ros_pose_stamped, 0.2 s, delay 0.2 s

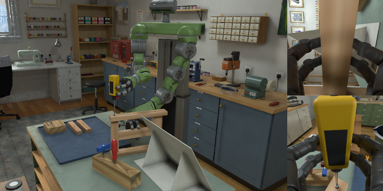R 689 97 390, 99 -6 -16, -7 -100 0, 34, tips 18 -24 145, 18 26 145, -18 26 146, -18 -24 145. L 583 160 123, 61 79 1, 1 0 -100, 42, tips 18 31 144, 18 -27 144, -18 -27 144, -18 31 144. Base. Camera 1688 1002 747, -78 -56 -28, -58 81 2
right_pose: {position: {x: 0.6885, y: 0.0966, z: 0.3904}, orientation: {x: 0.761, y: -0.025, z: 0.648, w: 0.021}}
right_gripper: {position: 0.0342}
right_thumb: {thumb_x: 0.0176, thumb_y: -0.0243, thumb_z: 0.1449}
right_index: {index_x: 0.0184, index_y: 0.0259, index_z: 0.1451}
right_middle: {middle_x: -0.0184, middle_y: 0.0263, middle_z: 0.1455}
right_ring: {ring_x: -0.0184, ring_y: -0.0240, ring_z: 0.1446}
left_pose: {position: {x: 0.5834, y: 0.1596, z: 0.1227}, orientation: {x: -0.667, y: 0.225, z: -0.231, w: 0.672}}
left_gripper: {position: 0.0423}
left_thumb: {thumb_x: 0.0180, thumb_y: 0.0315, thumb_z: 0.1441}
left_index: {index_x: 0.0184, index_y: -0.0268, index_z: 0.1439}
left_middle: {middle_x: -0.0184, middle_y: -0.0270, middle_z: 0.1436}
left_ring: {ring_x: -0.0184, ring_y: 0.0314, ring_z: 0.1444}
base: {forward: 0.0000, left: 0.0000, turn_left: 0.000}

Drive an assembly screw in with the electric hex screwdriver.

right_pose: {position: {x: 0.6891, y: 0.0943, z: 0.3763}, orientation: {x: 0.766, y: -0.032, z: 0.641, w: 0.030}}
right_gripper: {position: 0.0196}
right_thumb: {thumb_x: 0.0176, thumb_y: 0.0197, thumb_z: 0.1199}
right_index: {index_x: 0.0194, index_y: -0.0330, index_z: 0.0930}
right_middle: {middle_x: -0.0174, middle_y: -0.0341, middle_z: 0.0934}
right_ring: {ring_x: -0.0174, ring_y: 0.0336, ring_z: 0.0998}
left_pose: {position: {x: 0.5825, y: 0.1605, z: 0.1199}, orientation: {x: -0.667, y: 0.224, z: -0.231, w: 0.672}}
left_gripper: {position: 0.0276}
left_thumb: {thumb_x: 0.0183, thumb_y: -0.0175, thumb_z: 0.1171}
left_index: {index_x: 0.0214, index_y: 0.0311, index_z: 0.0999}
left_middle: {middle_x: -0.0154, middle_y: 0.0310, middle_z: 0.0996}
left_ring: {ring_x: -0.0154, ring_y: -0.0326, ring_z: 0.1023}
